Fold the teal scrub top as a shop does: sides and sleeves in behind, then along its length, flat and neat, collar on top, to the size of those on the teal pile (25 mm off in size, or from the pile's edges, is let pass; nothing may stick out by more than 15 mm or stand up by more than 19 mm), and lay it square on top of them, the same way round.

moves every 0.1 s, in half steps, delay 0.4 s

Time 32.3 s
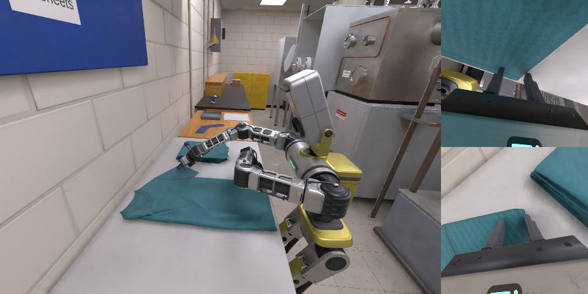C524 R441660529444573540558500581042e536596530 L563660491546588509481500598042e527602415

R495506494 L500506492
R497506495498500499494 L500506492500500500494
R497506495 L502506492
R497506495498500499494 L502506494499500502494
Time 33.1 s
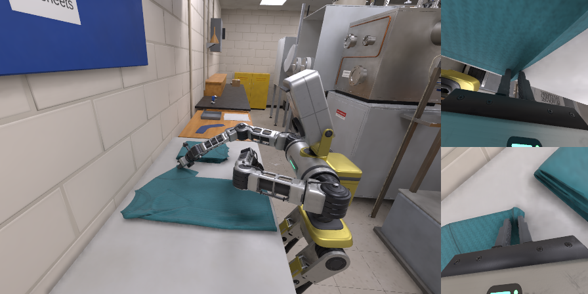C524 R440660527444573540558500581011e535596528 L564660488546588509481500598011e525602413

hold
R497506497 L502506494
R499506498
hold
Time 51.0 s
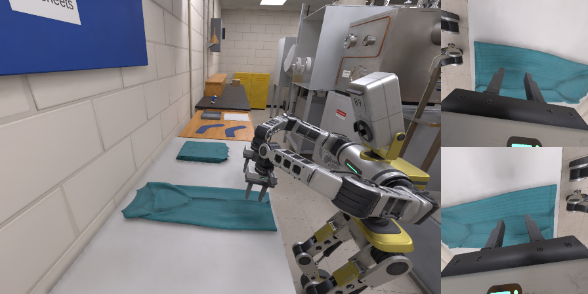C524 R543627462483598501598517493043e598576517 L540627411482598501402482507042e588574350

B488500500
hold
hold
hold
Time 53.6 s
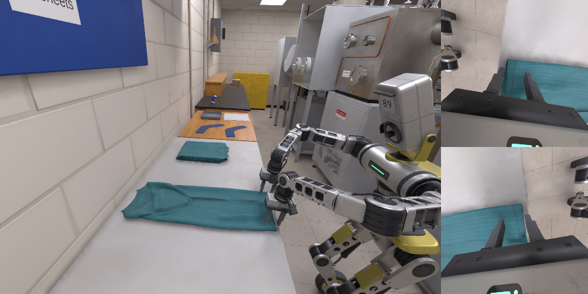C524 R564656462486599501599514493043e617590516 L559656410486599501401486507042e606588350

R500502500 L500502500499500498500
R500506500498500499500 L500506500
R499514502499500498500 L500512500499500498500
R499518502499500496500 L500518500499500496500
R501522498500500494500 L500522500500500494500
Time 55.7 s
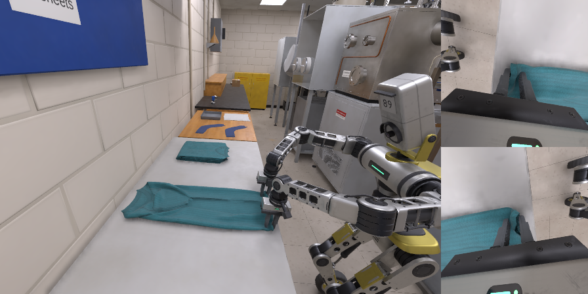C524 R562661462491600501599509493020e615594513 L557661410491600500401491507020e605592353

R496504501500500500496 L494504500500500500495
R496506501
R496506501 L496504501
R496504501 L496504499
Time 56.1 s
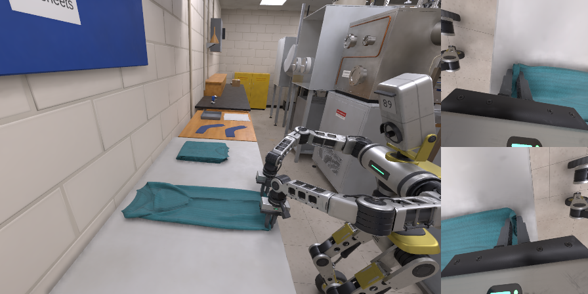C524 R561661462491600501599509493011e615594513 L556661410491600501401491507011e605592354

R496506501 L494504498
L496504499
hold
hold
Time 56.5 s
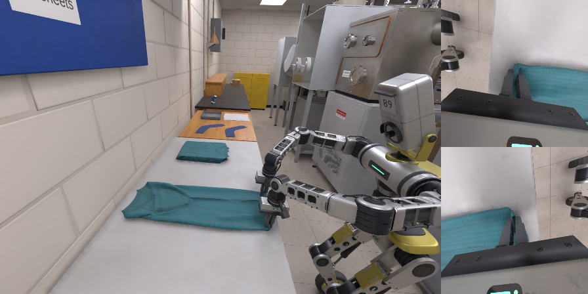C524 R560661462491600501599509493006e615594512 L555661410491600501401491507008e605593355

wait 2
R500496500 L500494500
R502486501 L502484501
R506476500 L504476499
R511470499500500500490 L511470499
R519468499 L520470497
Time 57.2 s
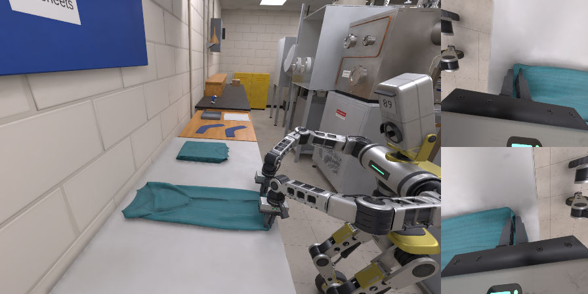C524 R559661462491600501599509493006e615594512 L555661410491600501401491507008e604593355

R529470500 L530470496
R538476499e511478520 L538474497e511474478
R540480497e511480518 L540480497
R536488498e510486515 L534488497
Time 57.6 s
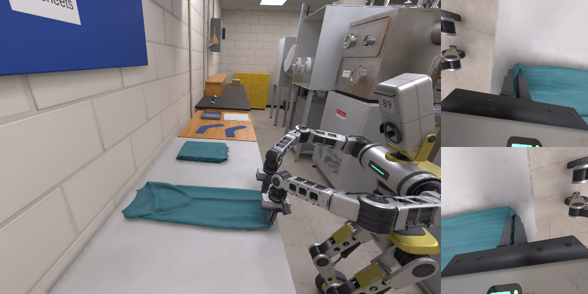C524 R561656462491600501599509493004e615592513 L556656410491600501401491507008e605590354

R530494498 L528494496
R517498499 L517498499
hold
hold
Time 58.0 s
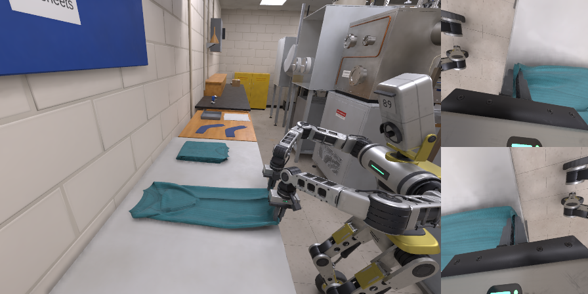C524 R569651461491600501599509493004e618588517 L564651409491600501401491507008e607585349

hold
hold
hold
R498500499
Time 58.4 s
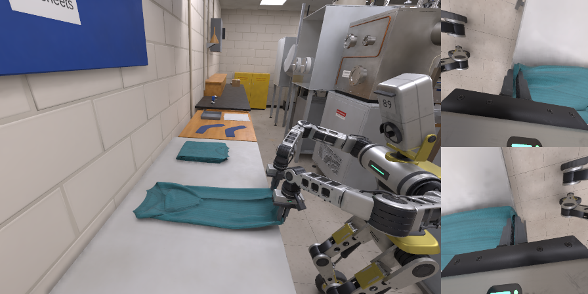C524 R572650461491600501599509493004e619587519 L567650409491600501401491507008e608584347

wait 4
R508500500 L509500498
R519500499 L517500499
R523500498 L523498498
R526500497501500498500 L528498498
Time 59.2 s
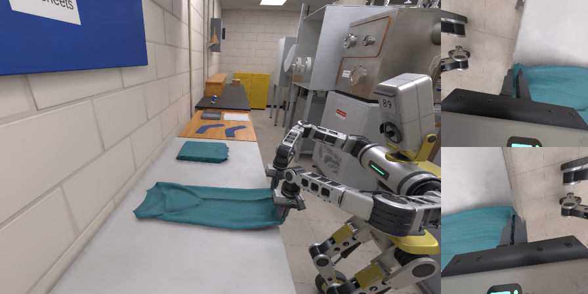C524 R572650461491600501599509493004e619587519 L567650409491600501401491507008e608585347

R530500498 L532500497
R536498498 L534500497499500498500
R540498497499500498500 L540500497
R545500496 L547498497
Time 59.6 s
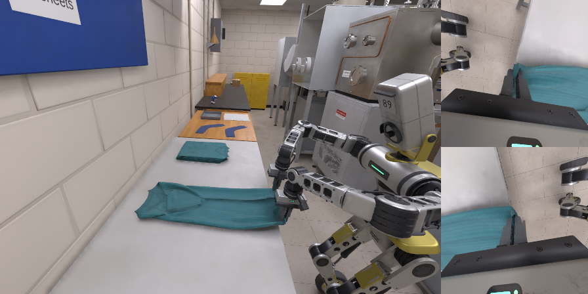C524 R575650461491600501599509493004e620586520 L570650409491600501401491507008e608584345

R551500496 L551498496501500498500
R555498497 L553498497
R557498496501500498500 L557500496
R559498496 L559500496
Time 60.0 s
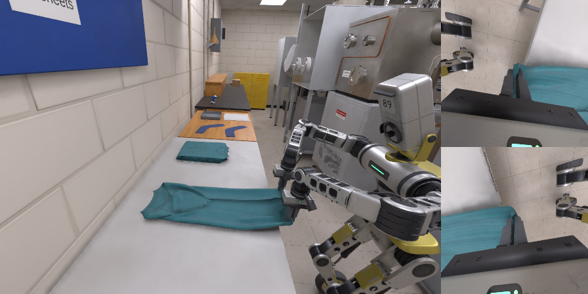C524 R582650461492600501599508493004e621586523 L578650408492600500401492507008e610583342

R560498495 L560500495499500498500e509486490
R559498496 L560498495e509486492
R559500496501500498500 L557498496501500498500
R556500495e506490508 L556500495
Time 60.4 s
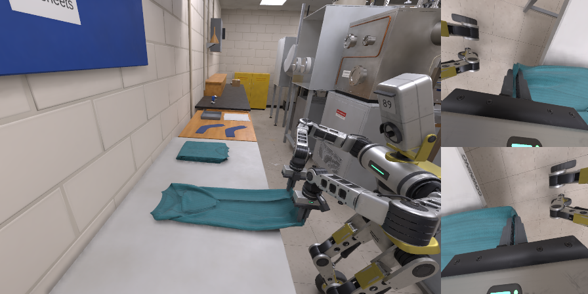C524 R594650460493600500599507493004e624585526 L589650407492600501401492507008e612582338

R551500496499500498500e505490504 L551500496501500498500
R547498497 L549498498
R542500498501500498500 L542498498499500498500
R538500497 L537500496
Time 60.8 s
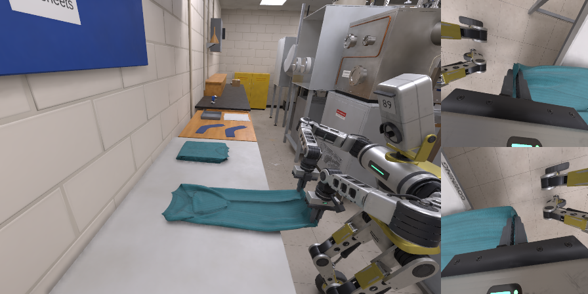C524 R607650459493600501599507493004e626585528 L602649406493600500401493507008e614580336

R532500497 L532500497
R528498498 L528500498
R525498499 L525500499
R521500500 L521500500
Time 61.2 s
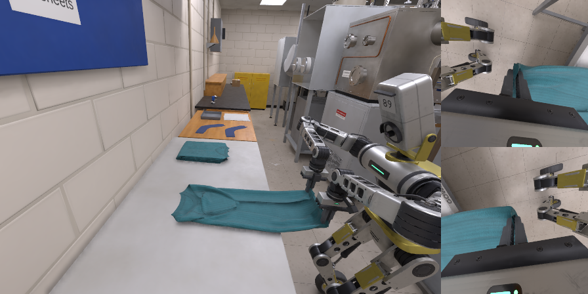C524 R617649458494600500600506492004e627583529 L612649406494600500400494507008e615579335

R513500500501500498500 L513500500501500498500
hold
hold
hold
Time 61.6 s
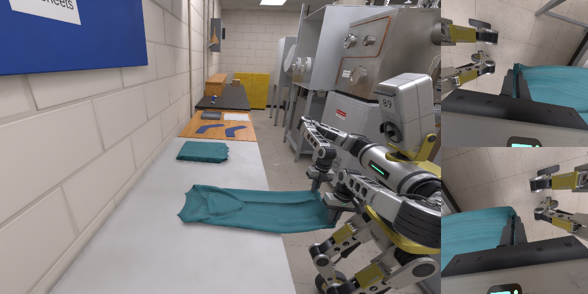C524 R623649458494600501600506493004e626583529 L618649405494600500400494507008e615579335

hold
R498488499 L498488499
R494476500 L496474501
R491466502 L493464502
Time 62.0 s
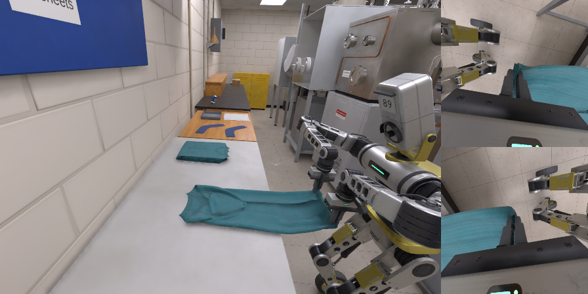C524 R625649458495600501600505493004e626583528 L620649405495600500400495507008e615579335

R489460501498500499500 L489460501
R485452502 L485452500
R479444500501500498500 L481446501499500498500
R475440501e511470499 L474440503
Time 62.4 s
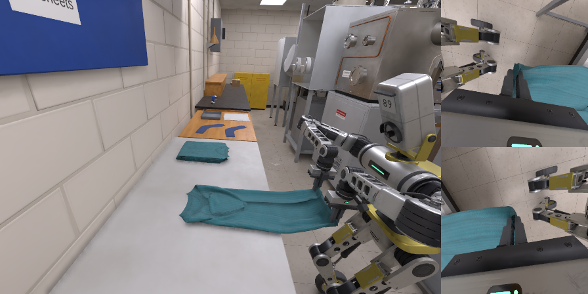C524 R624646458495600501600505493004e627581529 L619646405495600501400495507008e615578334

R470438502501500498500e511470497 L470438504501500498500e512472501
R465438504501500496500 L466438503501500498500
R459440505 L462438503499500498500
R457446504499498498500 L459446505499500496500
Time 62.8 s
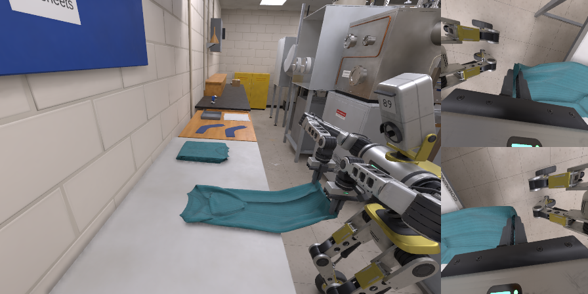C524 R620635458496600500600504492004e629577530 L616635405496600500400496507008e617574333

R460452503499500498500 L459454505
R463462504501500498500 L462462503
R466470503 L466468503499500498500
R472476502501500498500 L472474502
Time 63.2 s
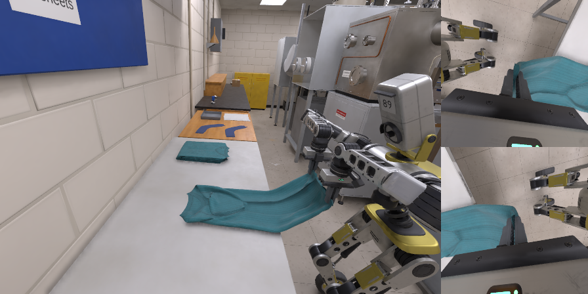C524 R612622459498600500600502493004e630572529 L608622406498600500400498507008e619569334

R477480502 L479480502
R487488500 L487490500
R496496501
hold
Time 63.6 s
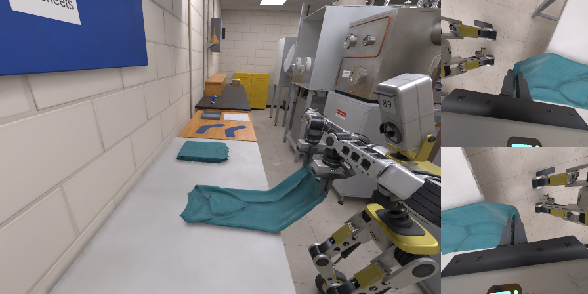C524 R605614459500600500600500493004e630570527 L600614407500600500400500507008e618567337

hold
L500500500
hold
B504500500
B512500500
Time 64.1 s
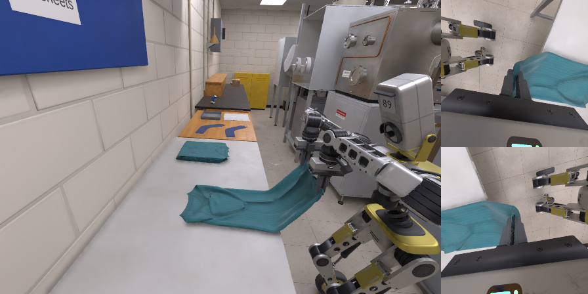C524 R602612460500600500600500493004e629569525 L598612407500600500400500507008e618566338

B522500500
B533500499
B543500499
B552500499
B558500500
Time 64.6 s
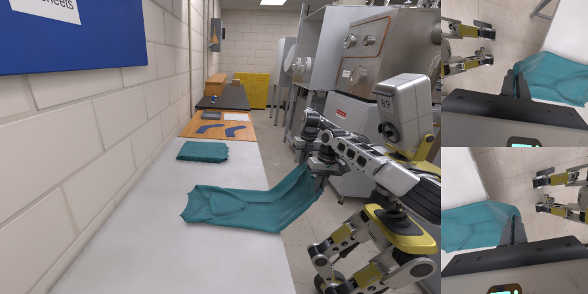C524 R601612460500600500600500493004e627569525 L596612407500600500400500507008e616566339

B563500499
B566500499
B567500499
B566500499
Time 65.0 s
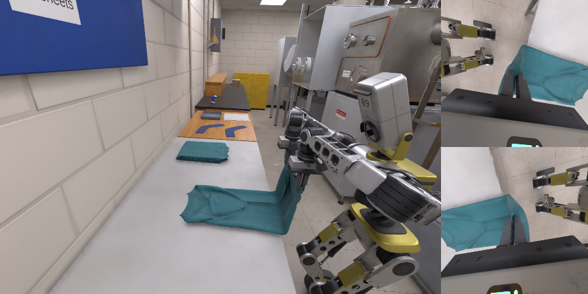C524 R580612461500600500600500492004e610569527 L576612408500600500400500507008e598566340

B564500499
B559500499
B552500500
B544500500
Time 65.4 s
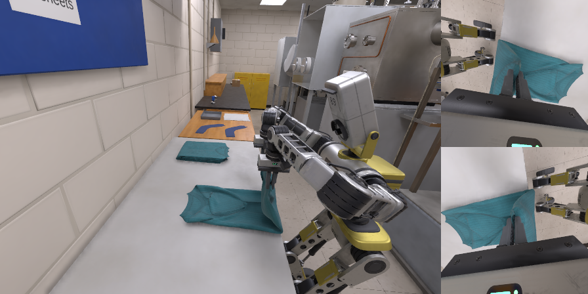C524 R555612463500600500600500492004e582569528 L550612410500600500400500508008e570566341

B535500499
B525500499
B514500500
hold
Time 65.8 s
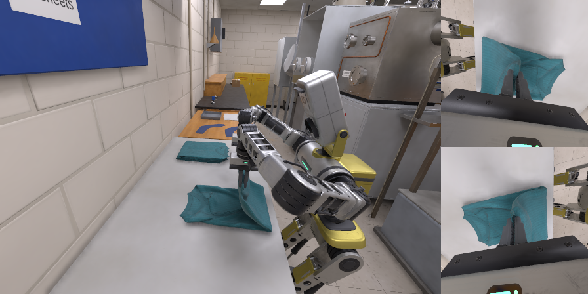C524 R527612465500600500600500492004e557570530 L522612412500600500400500508008e544566343

hold
hold
hold
hold
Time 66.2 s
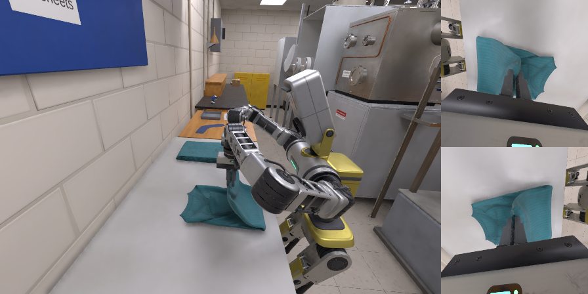C524 R517612465501600500600499492004e545570531 L513612413500600500400500508008e532566344

hold
hold
hold
hold
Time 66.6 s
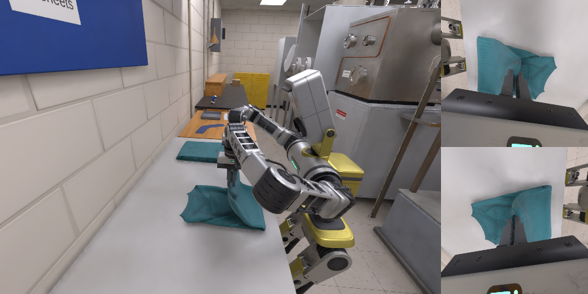C524 R518612465500600500600500492004e545569531 L513612413500600500400500508008e533566344

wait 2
R494506500 L494506500
R485512502 L487512502
R480518503501498498500 L480518503501500498500
R479518502 L479518502501498498500
R477520502499500498500 L477520502499498498500
R474524503499500498500 L474524503499498498500
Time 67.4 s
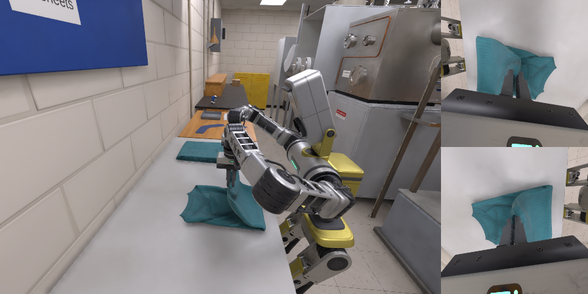C524 R517612465500600500600500492004e545570531 L513612413500600500400500508008e532567344

R469528506499498498500 L470528504501500496500
R465532504499498496500 L466532503501500496500
R463536504 L464536502499498496500
R459538505501500496500 L462540503499498496500
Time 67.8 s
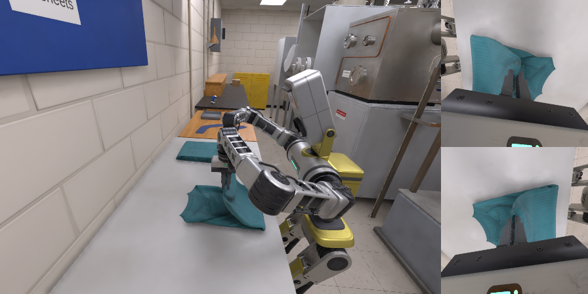C524 R512617466502600500600498493004e543572530 L508617413502600499400502507008e531569346

R457542504499500496500 L461542505500500494500
R457544504500500494500 L459542505
R457544504500498494500 L459544505499500496500
R457544504500500494500 L460546503500500494500
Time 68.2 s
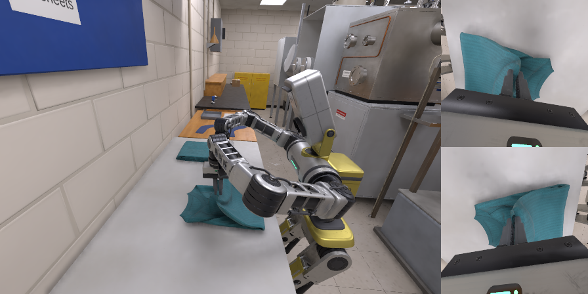C524 R505624467505600500600495494004e540576528 L500624414505600499400505506008e528573348

R460544503500500494500 L462546503500500494500
R463544504500500494500 L463544504500500494500
R468542503499500496500 L468540503500500494500
R472538502499500496500 L472538502500500494500
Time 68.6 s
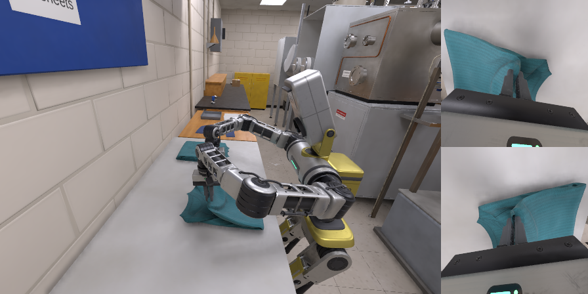C524 R495633468510600500599490494004e536582524 L492633415510600499401510506008e524579353

R475534501499500496500 L479534502501500496500
R479532500499500496500 L481532501501500496500
R485530502499500496500 L485528502499500496500
R487526502499500496500 L487526500499500496500
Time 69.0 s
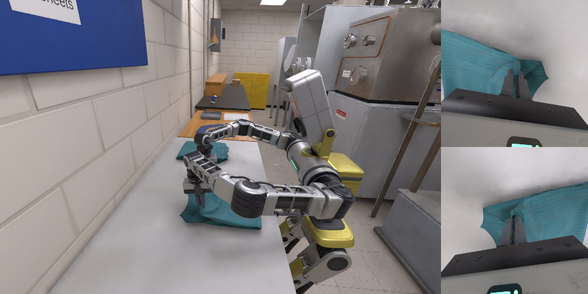C524 R488643469515599499599485494004e532587519 L484643416515599499401515506008e521585359

R489522501499500496500 L489522501499500496500
R492518500501500496500 L490520499
R496512501 L496512501
L498504501500500500500
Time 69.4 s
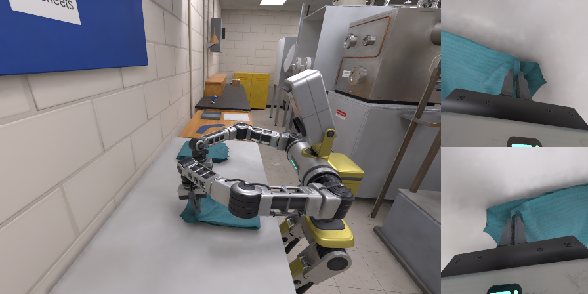C524 R484649469518598499598482494004e530591515 L480649416519598499402519506008e519589363

hold
L500500500
hold
hold
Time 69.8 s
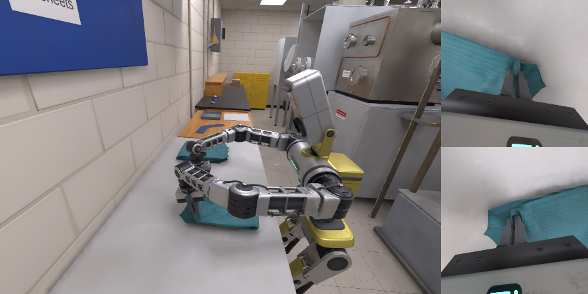C524 R482653469520598499598480494004e529594512 L479653416520598499402520506008e518592366

hold
R502498501 L502500499
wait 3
R504488499 L502488501
R509474498499500502500 L506474500501500502500
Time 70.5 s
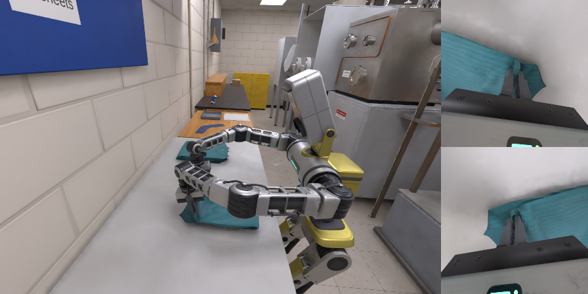C524 R482653469520598499598480494004e529594513 L479653416520598499402520506007e518592366

R511466499499500504500 L511466499501500504500
R513466500501500504500 L513466498500500506500e505474483
R517464499501500504500e510472515 L515464498e507470483
R519460499501500504500 L517462499501500504500
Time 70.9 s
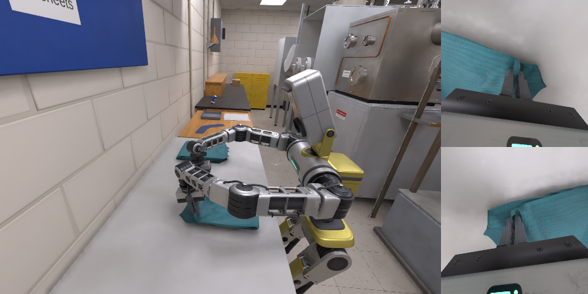C524 R483652469520598499598480494004e529593513 L479652416520598499402520506007e518592365

R521458498501500504500 L521458498500500506500
R526460497500500506500 L525458499500500506500
R532460497 L530460496501500504500
R537464496499500504500 L534464497501500504500
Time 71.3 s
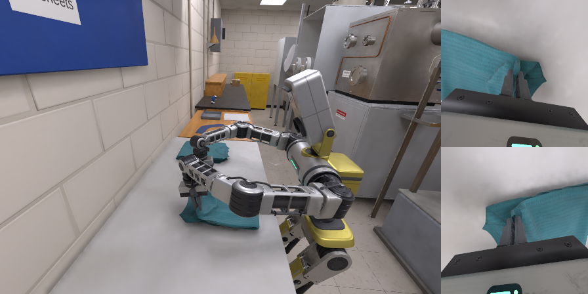C524 R486644469517599499598483494004e531588517 L482645416517599499402517506007e520586362

R543470496501500504500 L541470495499500504500
R551476496501500504500 L549476496499500504500
R562480495 L562480495
R571482494499500502500 L571482494501500502500
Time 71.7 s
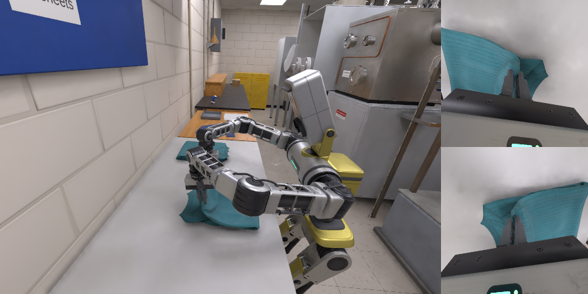C524 R491636468512599499599488494004e534583521 L487636415512599499401512506007e522581356

R579484494 L579484492
R585488494499500502500e524482524 L584488491499500502500
R584490491 L583492493
R581496492 L581496494e517486478
